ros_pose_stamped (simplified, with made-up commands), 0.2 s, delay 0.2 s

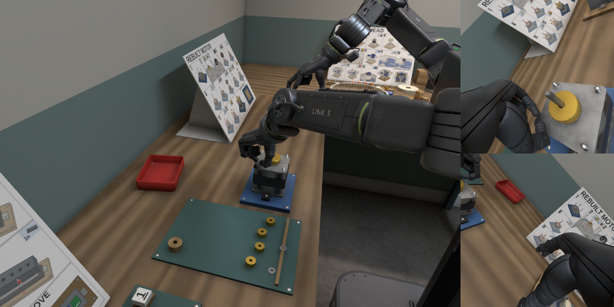R 452 -118 173, 0 0 -100, 98 18 0, 81, tips 13 -11 103, 20 88 105, 6 90 105, -8 34 56, -18 33 50. L 536 168 91, 0 0 -100, -82 57 0, 4, tips 15 -27 90, 15 -48 92, 6 -37 53, -8 -35 48, -18 -35 43. Base. Camera 438 774 482, 23 -83 -51, -96 -27 2
right_pose: {position: {x: 0.4523, y: -0.1181, z: 0.1726}, orientation: {x: -0.641, y: -0.768, z: 0.001, w: 0.001}}
right_gripper: {position: 0.0806}
right_thumb: {thumb_x: 0.0127, thumb_y: -0.0106, thumb_z: 0.1032}
right_index: {index_x: 0.0203, index_y: 0.0880, index_z: 0.1047}
right_middle: {middle_x: 0.0056, middle_y: 0.0900, middle_z: 0.1052}
right_ring: {ring_x: -0.0084, ring_y: 0.0339, ring_z: 0.0557}
right_little: {little_x: -0.0179, little_y: 0.0325, little_z: 0.0498}
left_pose: {position: {x: 0.5357, y: 0.1679, z: 0.0909}, orientation: {x: 0.463, y: -0.887, z: -0.001, w: 0.001}}
left_gripper: {position: 0.0035}
left_thumb: {thumb_x: 0.0146, thumb_y: -0.0266, thumb_z: 0.0904}
left_index: {index_x: 0.0153, index_y: -0.0479, index_z: 0.0917}
left_middle: {middle_x: 0.0057, middle_y: -0.0375, middle_z: 0.0528}
left_ring: {ring_x: -0.0080, ring_y: -0.0353, ring_z: 0.0476}
left_little: {little_x: -0.0182, little_y: -0.0348, little_z: 0.0432}
base: {forward: 0.0000, left: 0.0000, turn_left: 0.000}

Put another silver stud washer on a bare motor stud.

right_pose: {position: {x: 0.4523, y: -0.1180, z: 0.1726}, orientation: {x: -0.641, y: -0.768, z: 0.001, w: 0.001}}
right_index: {index_x: 0.0205, index_y: 0.0892, index_z: 0.1042}
right_middle: {middle_x: 0.0057, middle_y: 0.0900, middle_z: 0.1052}
right_ring: {ring_x: -0.0084, ring_y: 0.0340, ring_z: 0.0558}
right_little: {little_x: -0.0176, little_y: 0.0326, little_z: 0.0492}
left_pose: {position: {x: 0.5360, y: 0.1677, z: 0.0857}, orientation: {x: 0.463, y: -0.887, z: -0.001, w: 0.001}}
left_gripper: {position: 0.0000}
left_thumb: {thumb_x: 0.0146, thumb_y: -0.0300, thumb_z: 0.0889}
left_index: {index_x: 0.0158, index_y: -0.0443, index_z: 0.0896}
left_middle: {middle_x: 0.0058, middle_y: -0.0375, middle_z: 0.0527}
left_ring: {ring_x: -0.0086, ring_y: -0.0359, ring_z: 0.0470}
left_little: {little_x: -0.0181, little_y: -0.0347, little_z: 0.0422}
